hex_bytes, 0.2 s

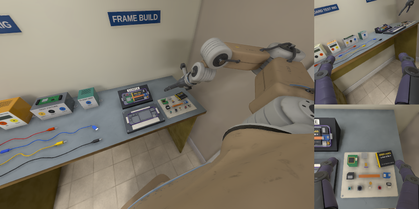R 116 367 501, -22 75 63, 94 0 33, 121, tips 0 -69 147, 0 69 147. L -475 351 -253, 12 7 99, 96 25 -14, 126, tips 0 75 146, 0 -74 147. Base. Head -37 45. Camera 1331, 0 71 70, 100 0 0

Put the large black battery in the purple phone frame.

86D8937F483F7D57B52E580083A7FE8007B97FF800800800800800800000800800800800800800800800800800800
